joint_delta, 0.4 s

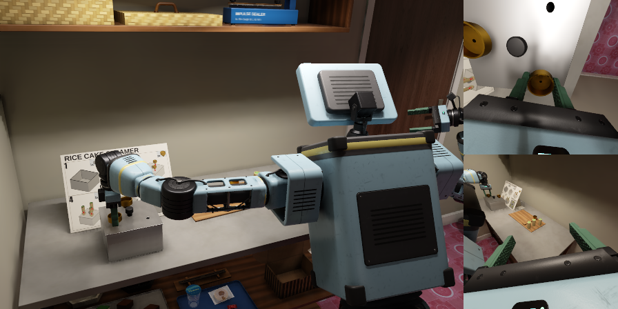R joints 43 59 63 132 -52 90 -17, 277 -347 1236, 59 77 -25, 80 -50 34, 110. L joints 115 96 -84 64 -92 93 -119, 307 772 938, -1 1 -100, -100 -4 1, 45. Torso joints 394. Base. Camera -856 717 1642, 88 -27 -38, -28 -96 4

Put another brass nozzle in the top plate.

R496497501502499500498500 L571496434495491507059490 T502 B500500500
